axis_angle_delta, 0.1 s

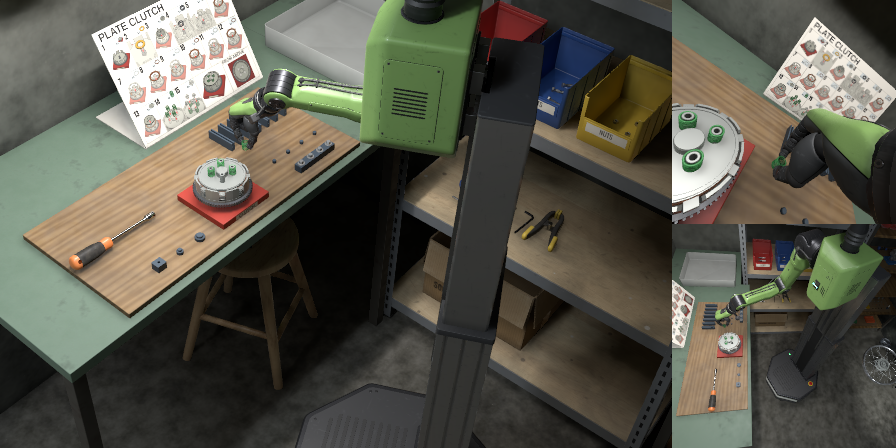R 463 -333 950, 0 -1 -100, 87 -48 1, 5, tips 15 32 124, 16 60 126, 7 44 67, -10 41 60. Base. Camera -80 1304 2317, 14 -71 -69, -97 -22 4

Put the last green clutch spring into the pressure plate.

position: 0.2 4.9 2.3; rotation: 0.00 0.00 1.00 8.0; gripper: 0.0; thumb: 0.1 0.4 -0.1; index: 0.1 -0.4 -0.1; middle: 0.0 0.0 0.0; ring: 0.0 0.0 0.0
base: 0.0 0.0 0.0
